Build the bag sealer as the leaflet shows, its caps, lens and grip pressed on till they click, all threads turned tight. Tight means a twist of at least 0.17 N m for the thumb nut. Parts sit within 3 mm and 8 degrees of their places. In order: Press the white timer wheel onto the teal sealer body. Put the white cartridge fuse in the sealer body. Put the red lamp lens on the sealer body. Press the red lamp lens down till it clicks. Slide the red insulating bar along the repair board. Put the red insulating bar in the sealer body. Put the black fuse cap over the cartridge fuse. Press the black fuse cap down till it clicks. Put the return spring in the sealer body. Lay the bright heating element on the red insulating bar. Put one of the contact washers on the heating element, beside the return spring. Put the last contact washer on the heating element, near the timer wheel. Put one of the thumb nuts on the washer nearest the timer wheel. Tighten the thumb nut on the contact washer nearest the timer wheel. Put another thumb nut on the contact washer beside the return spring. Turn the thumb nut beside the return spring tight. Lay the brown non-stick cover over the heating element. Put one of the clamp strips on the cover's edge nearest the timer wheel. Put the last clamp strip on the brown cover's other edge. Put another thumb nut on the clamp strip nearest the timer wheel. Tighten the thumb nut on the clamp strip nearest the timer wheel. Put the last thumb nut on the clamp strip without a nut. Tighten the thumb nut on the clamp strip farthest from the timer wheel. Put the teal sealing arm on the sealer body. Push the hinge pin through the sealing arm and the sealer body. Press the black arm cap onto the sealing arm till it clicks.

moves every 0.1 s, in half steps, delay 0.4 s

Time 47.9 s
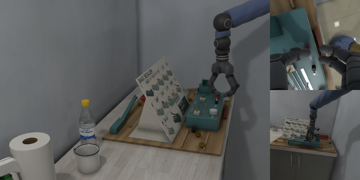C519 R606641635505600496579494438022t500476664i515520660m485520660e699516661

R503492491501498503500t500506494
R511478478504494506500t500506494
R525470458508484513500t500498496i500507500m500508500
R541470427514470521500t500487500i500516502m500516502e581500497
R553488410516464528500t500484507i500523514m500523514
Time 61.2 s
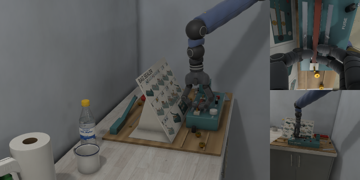C519 R571644602507600498595493468006t500485659i515513660m485513660e651514652

R501498496t500505497i500497499m500496498
R501498498501500503500t500502499i500499499m500499499
R501498498t500499500i500501500m500501500
Rt500497500i500502500m500502500
Ri500503500m500503500
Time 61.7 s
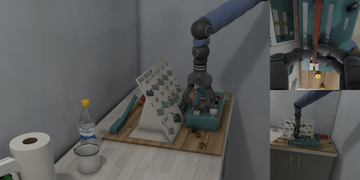C519 R571644602499600500595501468006t500485659i515513660m485513660e655515653

Rt500497500
hold
hold
hold
hold
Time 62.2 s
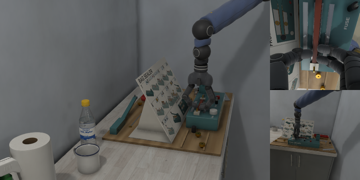C519 R571644602498600501595502468009t500483659i515515660m485515660e656515654

R498476493
R496456482t500497500i500504500m500504500e496476494
R482454448499502497500t500494500i500506500m500506500e462472481
R467468413498502493500t500495500
R460490398497502491500
R461514403497502491500
R474546432498502493500e428532470
